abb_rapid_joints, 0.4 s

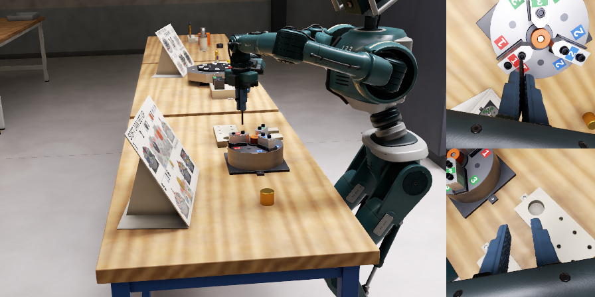R joints 103 91 -100 119 -66 60 -37, 402 -302 199, 31 55 -77, 86 -50 -1, 26. L joints 109 10 -102 87 109 -83 -67, 446 -20 203, 0 0 -100, -63 77 0, 6. Torso joints 371. Base. Camera 672 1836 692, -8 -94 -32, -100 9 -2
T_ROB_R: MoveAbsJ [103.4,91.3,-100.4,119.2,-65.8,60.3,-37.2], vmax, fine, tool0;
T_ROB_R: g_MoveTo 26.0;
T_ROB_L: MoveAbsJ [108.7,9.7,-101.8,86.6,108.8,-83.0,-66.8], vmax, fine, tool0;
T_ROB_L: g_MoveTo 5.6;
Set_torso [370.9];
Set_base [0.0,0.0,0.0];

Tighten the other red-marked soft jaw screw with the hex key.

T_ROB_R: MoveAbsJ [103.4,91.4,-100.5,119.3,-65.8,60.1,-37.3], vmax, fine, tool0;
T_ROB_L: MoveAbsJ [112.8,8.9,-106.6,87.4,113.3,-79.4,-13.4], vmax, fine, tool0;
T_ROB_L: g_MoveTo 0.0;
Set_torso [371.8];
Set_base [-0.1,0.1,0.0];
